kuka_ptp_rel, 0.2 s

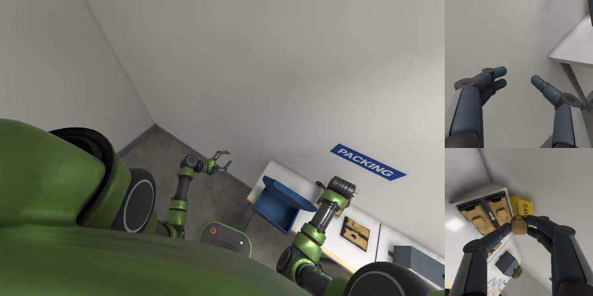R joints 20 -1 105 -14 -96 11, 514 -455 190, 56 -55 -62, 61 -22 76, 22, tips 0 -19 146, 12 19 147, -12 20 147. L joints 17 -14 101 55 -84 -33, 500 140 200, 81 -57 -15, -49 -50 -71, 40, tips 0 29 146, 12 -28 146, -12 -28 146. Torso joints 812. Base. Camera 97 24 964, 50 19 -84, 35 -94 0

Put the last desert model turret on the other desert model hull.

R: PTP_REL {A1 2.92, A2 -0.51, A3 -0.44, A4 3.52, A5 3.58, A6 14.15}
R: GRIP(7.2)
L: GRIP(40.2)
